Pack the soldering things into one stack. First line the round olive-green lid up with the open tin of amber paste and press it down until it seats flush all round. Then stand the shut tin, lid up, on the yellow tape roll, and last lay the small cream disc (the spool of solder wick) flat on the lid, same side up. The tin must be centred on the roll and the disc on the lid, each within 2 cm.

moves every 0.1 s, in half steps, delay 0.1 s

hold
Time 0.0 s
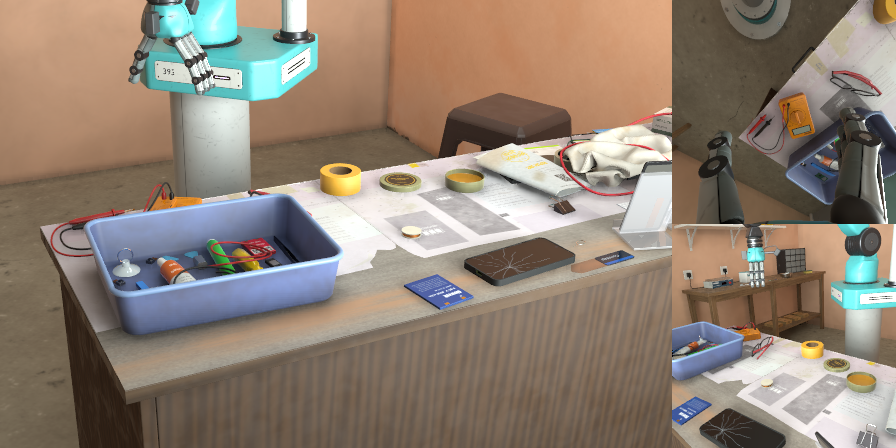C525 R433609626500600501595500469106t500436622i519562623m500562623r481562623

Ri500502499r500502499
Ri500509496r500509496
Ri500512494r500512494
Ri500520488r500520488
hold
Ri500513491r500513491
hold
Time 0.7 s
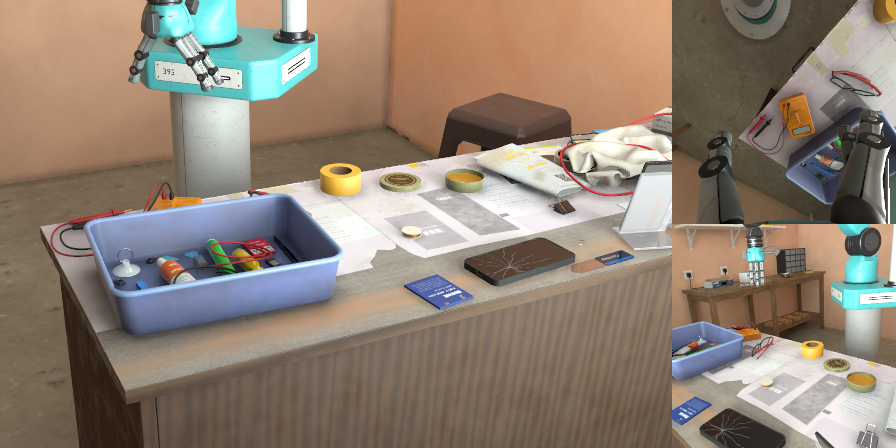C525 R433609626500600501595500469106t500436622i519580614m500562623r481580614

hold
R503500501500502500500
R519506504502512499500t500504500m500496500
R542512512504522498500t500507500m500493500
R568520520505530498500t500510500m500490500
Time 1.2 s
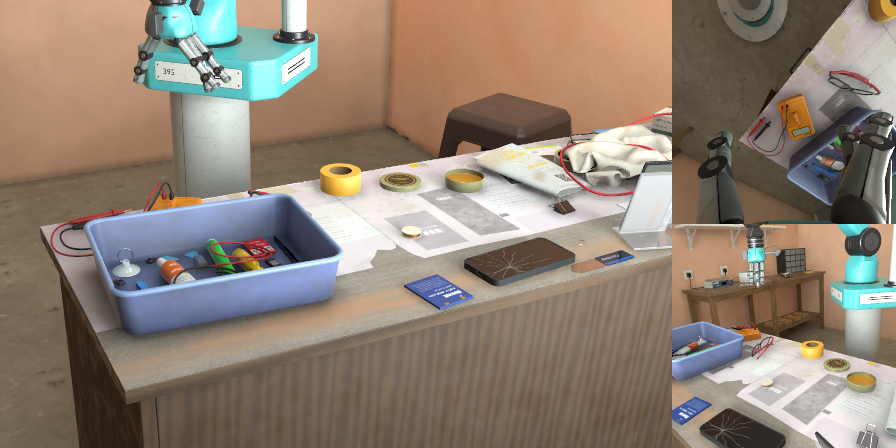C525 R436610627500600502593500464106t500438622i519585610m500560624r481585610

R590524526507536495500t500507501m500495501
R605528530507538495500t500516503i500499500m500475503r500499500
R612530531507540495500t500499499i500502498m500500499r500502498
R615532532508544492500t500500499i500502498m500500499r500502498
R616532534508546492500t500498498m500508497
